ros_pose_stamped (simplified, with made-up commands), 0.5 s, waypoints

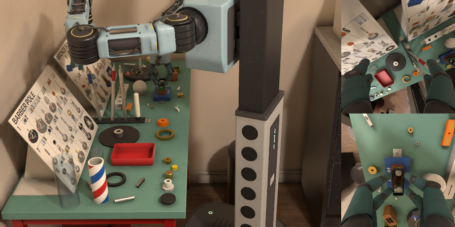R 376 -175 74, 0 0 -100, 91 40 0, 24, tips 19 -20 132, 19 20 131, -19 20 131, -19 -20 131. L 472 161 282, 0 0 -100, -10 -100 0, 112, tips 19 66 131, 19 -66 131, -19 -66 131, -19 66 131. Base. Camera -556 1457 906, 43 -77 -47, -89 -46 -5
right_pose: {position: {x: 0.3762, y: -0.1751, z: 0.0743}, orientation: {x: 0.546, y: 0.838, z: -0.002, w: 0.000}}
right_gripper: {position: 0.0237}
right_thumb: {thumb_x: 0.0186, thumb_y: -0.0200, thumb_z: 0.1316}
right_index: {index_x: 0.0186, index_y: 0.0199, index_z: 0.1314}
right_middle: {middle_x: -0.0186, middle_y: 0.0203, middle_z: 0.1310}
right_ring: {ring_x: -0.0186, ring_y: -0.0204, ring_z: 0.1312}
left_pose: {position: {x: 0.4722, y: 0.1613, z: 0.2819}, orientation: {x: -0.999, y: 0.049, z: 0.000, w: 0.000}}
left_gripper: {position: 0.1117}
left_thumb: {thumb_x: 0.0186, thumb_y: 0.0661, thumb_z: 0.1310}
left_index: {index_x: 0.0186, index_y: -0.0661, index_z: 0.1310}
left_middle: {middle_x: -0.0186, middle_y: -0.0661, middle_z: 0.1310}
left_ring: {ring_x: -0.0186, ring_y: 0.0659, ring_z: 0.1309}
base: {forward: 0.0000, left: 0.0000, turn_left: 0.000}

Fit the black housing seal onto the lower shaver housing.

right_pose: {position: {x: 0.3726, y: -0.1769, z: 0.0703}, orientation: {x: 0.546, y: 0.838, z: -0.002, w: 0.000}}
right_gripper: {position: 0.0223}
right_thumb: {thumb_x: 0.0185, thumb_y: -0.0193, thumb_z: 0.1314}
right_index: {index_x: 0.0186, index_y: 0.0189, index_z: 0.1313}
right_middle: {middle_x: -0.0186, middle_y: 0.0206, middle_z: 0.1309}
right_ring: {ring_x: -0.0186, ring_y: -0.0206, ring_z: 0.1312}
left_pose: {position: {x: 0.4723, y: 0.1609, z: 0.2819}, orientation: {x: -0.999, y: 0.049, z: 0.001, w: 0.000}}
left_index: {index_x: 0.0186, index_y: -0.0662, index_z: 0.1310}
left_ring: {ring_x: -0.0186, ring_y: 0.0667, ring_z: 0.1307}
base: {forward: 0.0004, left: 0.0000, turn_left: 0.000}
